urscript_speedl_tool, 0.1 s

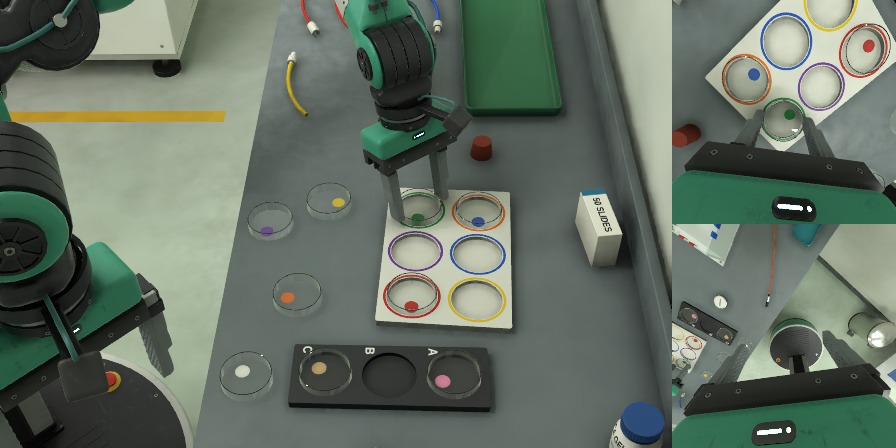R -212 560 375, 0 100 0, -75 0 -66, 110. L 61 836 859, 13 97 -20, -85 1 -53, 59. Camera 1685, -4 71 70, 100 6 0

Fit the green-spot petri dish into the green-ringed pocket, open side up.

speedl(in_tool([0.000, 0.000, 0.000, 0.00, 0.00, 0.00]), a=5) # right
rq_move(0) # right
speedl(in_tool([0.000, 0.000, 0.000, 0.00, 0.00, 0.00]), a=5) # left
rq_move(127) # left
